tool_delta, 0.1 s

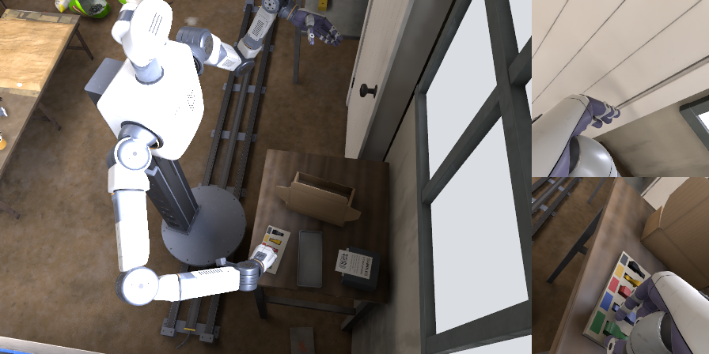R -57 1407 407, 8 100 -3, 38 0 93, 10, tips 15 29 124, 15 65 125, 7 44 64, -10 42 59, -22 41 53. L 168 985 1038, 38 21 -90, -84 -32 -43, 96, tips 15 12 123, 21 -106 124, 4 -106 125, -13 -107 122, -28 -104 102. Base. Camera 1435, -3 88 47, 100 3 0

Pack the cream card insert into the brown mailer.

R499500485500500500499t500500500i500500500m500500504r500501504l501498503 B500500500
